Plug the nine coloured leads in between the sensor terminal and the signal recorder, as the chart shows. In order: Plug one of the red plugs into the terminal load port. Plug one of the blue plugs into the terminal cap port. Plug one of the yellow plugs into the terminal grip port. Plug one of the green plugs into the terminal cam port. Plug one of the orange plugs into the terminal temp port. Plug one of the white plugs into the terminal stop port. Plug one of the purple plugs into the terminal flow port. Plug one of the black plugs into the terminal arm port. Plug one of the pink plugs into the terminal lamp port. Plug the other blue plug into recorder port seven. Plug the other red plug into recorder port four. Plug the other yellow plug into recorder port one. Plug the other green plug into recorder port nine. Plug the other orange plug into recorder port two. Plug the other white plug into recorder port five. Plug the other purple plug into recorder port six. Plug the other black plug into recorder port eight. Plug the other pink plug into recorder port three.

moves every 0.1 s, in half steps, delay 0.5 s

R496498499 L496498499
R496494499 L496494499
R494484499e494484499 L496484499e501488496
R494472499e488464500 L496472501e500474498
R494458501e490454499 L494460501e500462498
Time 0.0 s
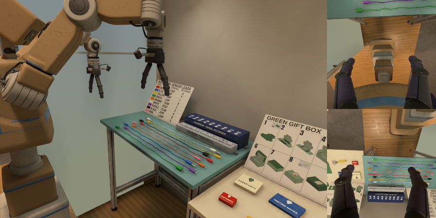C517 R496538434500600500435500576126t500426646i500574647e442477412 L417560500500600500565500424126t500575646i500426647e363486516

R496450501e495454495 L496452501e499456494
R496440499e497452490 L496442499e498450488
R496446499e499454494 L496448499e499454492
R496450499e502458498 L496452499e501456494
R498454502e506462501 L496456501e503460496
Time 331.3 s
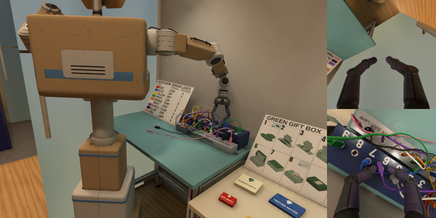C517 R591602524491596474406500533023t500480646i500520647e566506506 L388558550491594533403499476020t500518646i500482647e352462534

R498500502488482488500t500503499i500496499
R496500499489484490500t500505498i500493498
R496500499491486491500t500498501i500501501
R496498497493490493500
R496498497495494495500t500495502
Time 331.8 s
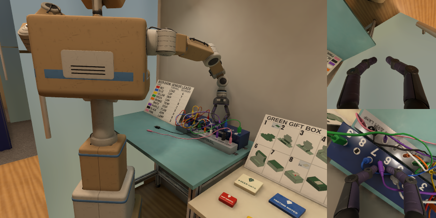C517 R592602525499595468404507526017t500484645i500517646e562508511 L388558550491594533403499476020t500518646i500482647e351462534

Rt500496501
hold
hold
Rt500499500
hold
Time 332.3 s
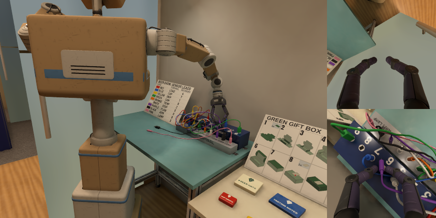C517 R592603525509592461402516514018t500482646i500517647e558509516 L388558550491594533403499476020t500518646i500482647e352462534

Rt500500499
R495494495t500501500
Rt500501500
Rt500501500
R497496495
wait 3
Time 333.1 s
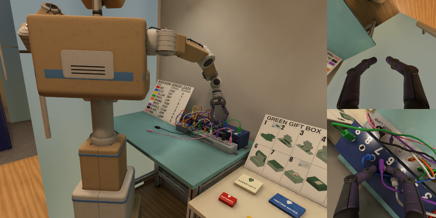C517 R592603525510591460402516514019t500481646i500517647e558509516 L388558550491594533403499476020t500518646i500482647e352462534

R495496493
R495496491t500501500
hold
hold
Rt500499500
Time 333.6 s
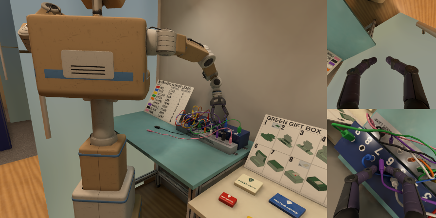C517 R592603525509591460402516514019t500482646i500517647e558509516 L388558550491594533403499476020t500518646i500482647e352462534

Rt500499500
hold
hold
hold
hold
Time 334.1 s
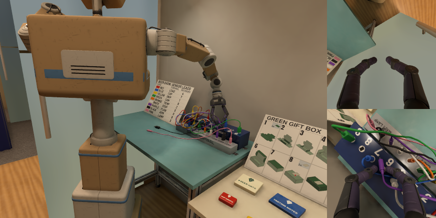C517 R592603524509591461402516514018t500482646i500517647e559509515 L388558550491594533403499476020t500518646i500482647e352462534

R495498495492488497500
R495502495487478494500
R493504495485474492500
R491502493483474491500
R493502491483474491500
R493502493485474492500
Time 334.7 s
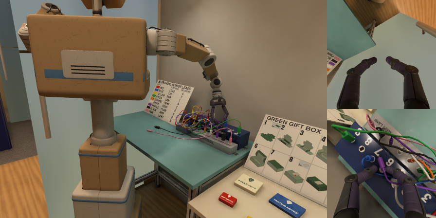C517 R592603524510591460402516513019t500482646i500517647e558509516 L388558550491594533403499476020t500518646i500482647e352462534

R493500493491484495500
hold
hold
hold
Rt500505500i500496500
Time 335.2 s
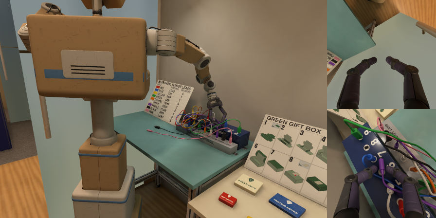C517 R591605523527583451404523486019t500482646i500517647e551513521 L388558550491594533403499476020t500518646i500482647e352462534

R499496494
Rt500505500i500495500
R497494495t500505500i500495500
Rt500502499i500497499
Rt500506498i500491497
Rt500509496i500487494
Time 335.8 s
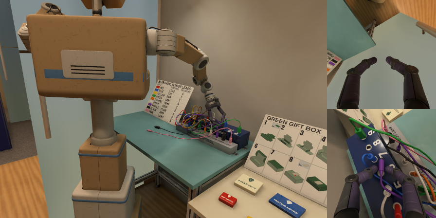C517 R591605523530581450405524481011t500486646i500514647e551513521 L388558550491594533403499476020t500518646i500482647e352462534

Rt500506498i500491497
Rt500505498i500493497
hold
Rt500506498i500491497
Rt500509497i500486495
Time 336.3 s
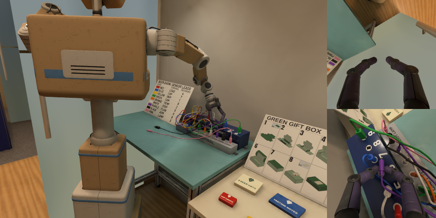C517 R591605523530581450405524481008t500488646i500513647e551513521 L388558550491594533403499476020t500518646i500482647e352462534

Rt500510496i500485494
R497492495
R497488495502500500500
R499486496510504503500
R499488494515510506500
R499488494523516507500
R499486494529520508500
R499486494533520509500t500510496i500484493
R499486494533520509500t500509496i500486494
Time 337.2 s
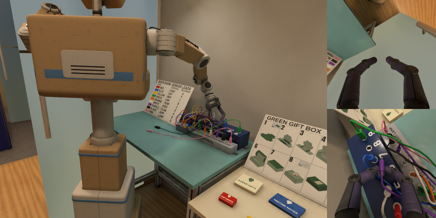C517 R591604523530582451405524481007t500488646i500512647e554510519 L388558550491594533403499476020t500518646i500482647e352462534

R497488495533522507500t500510495i500484493
R497490495532522505500t500509496i500486494
R499490496532520503500
R499488496532520501500t500510496i500484493
R497488493533522499500t500509496i500486494
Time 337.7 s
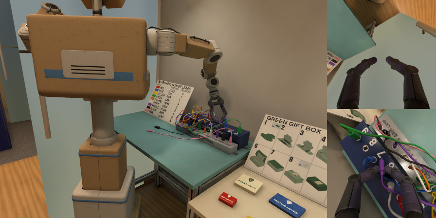C517 R591601522516594472402518504007t500488646i500512647e569501502 L388558550491594533403499476020t500518646i500482647e352462534

R497490493533522497500
R497492495531522496500
R497492495531522494500
R497490495531522492500
R497490495531522492500t500510496i500484493
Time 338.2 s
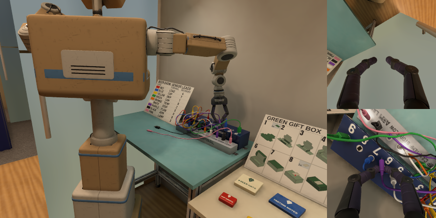C517 R591600522512599495404513526007t500488646i500512647e577499480 L388558550491594533403499476020t500518646i500482647e351462534

R497492495530522490500t500509497i500485494
R495492495530524488500t500510496i500484493
R494492499528524488500t500512495i500481492
R494492501526522488500t500510496i500484493e498496486
R494496501524518487500e500492500
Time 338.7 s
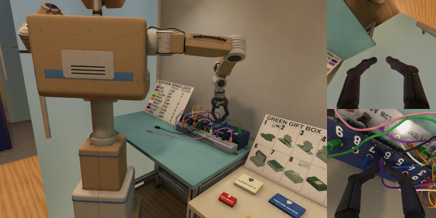C517 R591598522519596520413507548007t500488646i500513647e578499461 L388558550491594533403499476020t500518646i500482647e351462534

R494502499520516489500t500509496i500486494
R496504497t500511495i500483492
R498504498t500509496i500485494e504496517
Ri500486494
hold
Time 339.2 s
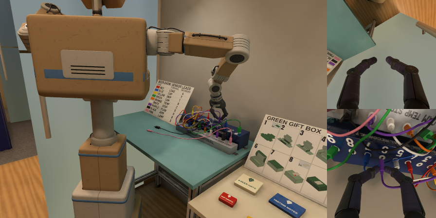C517 R591596523535586538425502566007t500488646i500512647e577499454 L388558550491594533403499476020t500518646i500482647e351462534

hold
hold
hold
hold
R500498500
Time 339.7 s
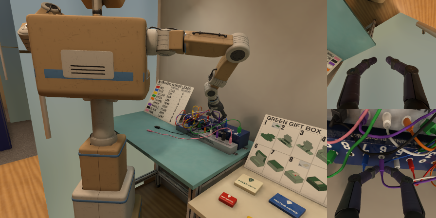C517 R591598523541582541429500570007t500488646i500512647e578498457 L388558550491594533403499476020t500518646i500482647e351462534

hold
hold
hold
hold
hold
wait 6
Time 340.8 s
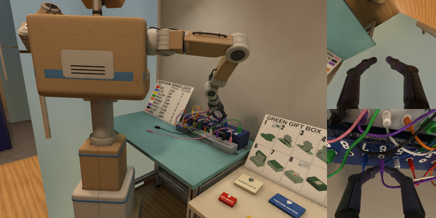C517 R591598524540582541429500570007t500488646i500512647e578498457 L388558550491594533403499476020t500518646i500482647e351462534

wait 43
R499498496502500502500
R499500494504500503500
R499500494503500505500
R498500498503500505500
R500500502504500503500e503498510
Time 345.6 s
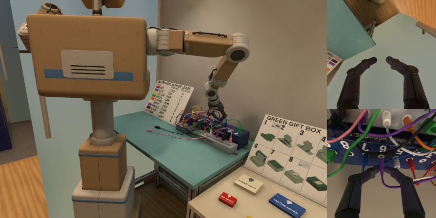C517 R591598524540582541429500570007t500488646i500512647e578498457 L388558550491594533403499476020t500518646i500482647e351462534

R502498502
R504498501
R504496503
hold
hold
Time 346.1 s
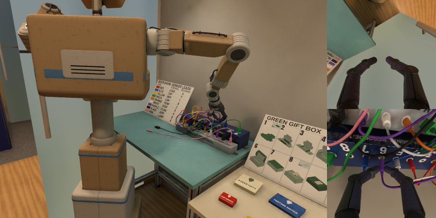C517 R591599523538582543429495570007t500488646i500512647e578498457 L388558550491594533403499476020t500518646i500482647e351462534

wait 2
R498498498
R498500498
R498502498500500502500
R498502500
R498502500
R498502498t500510496i500484493
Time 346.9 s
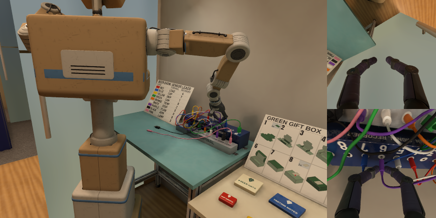C517 R592599524538582544429495570007t500488646i500512647e578498457 L388558550491594533403499476020t500518646i500482647e351462534

R498502498
R498502498t500512495i500482492
R499502496t500514494i500479490
Rt500515493i500476488
Rt500517491i500474486
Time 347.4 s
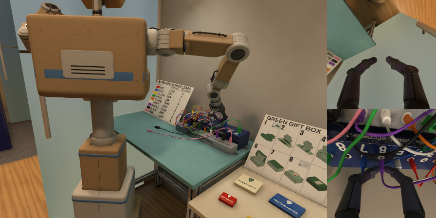C517 R592600524537582543429495570007t500488646i500512647e578498458 L388558550491594533403499476020t500518646i500482647e351462534

Rt500519490i500471484
hold
Rt500518491
Rt500526485i500461475
Rt500528483i500458471
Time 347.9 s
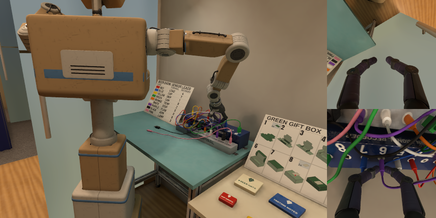C517 R592601524537582544429495570006t500489646i500512647e578498459 L388558550491594533403499476020t500518646i500482647e352462534

Rt500529482i500458470
hold
hold
hold
R496502497
R497506495
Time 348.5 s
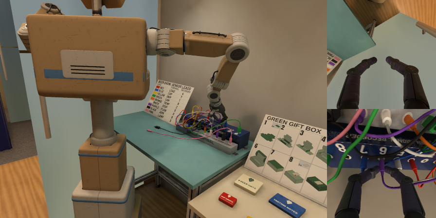C517 R592601524537582544429495570005t500490645i500512646e578498459 L388558550491594533403499476020t500518646i500482647e352462534

R499508494
R499508494
hold
R499508496
R499508496
